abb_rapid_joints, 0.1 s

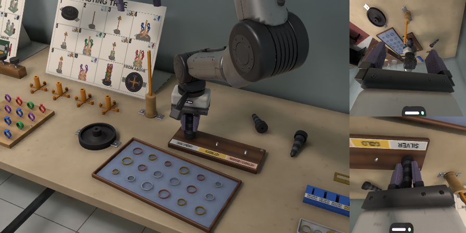R joints -23 26 -38 98 4 -64 36, 132 -190 63, 0 0 -100, -13 99 0, 20. L joints 23 20 -62 118 46 -102 117, 279 13 319, -20 -18 -96, 67 -74 0, 94. Torso joints 726. Base. Camera -669 -430 670, 77 27 -57, 34 -94 0
T_ROB_R: MoveAbsJ [-23.2,25.6,-38.4,97.9,4.3,-64.2,35.7], vmax, fine, tool0;
T_ROB_R: g_MoveTo 20.1;
T_ROB_L: MoveAbsJ [23.1,20.4,-62.3,118.3,46.2,-101.9,117.1], vmax, fine, tool0;
T_ROB_L: g_MoveTo 94.0;
Set_torso [725.7];
Set_base [0.0,0.0,0.0];

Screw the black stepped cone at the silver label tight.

T_ROB_R: MoveAbsJ [-27.6,19.4,-29.3,97.8,2.0,-64.6,52.4], vmax, fine, tool0;
T_ROB_R: g_MoveTo 0.0;
T_ROB_L: MoveAbsJ [23.0,20.4,-62.3,118.2,46.2,-101.9,117.1], vmax, fine, tool0;
Set_base [-0.1,0.1,0.0];
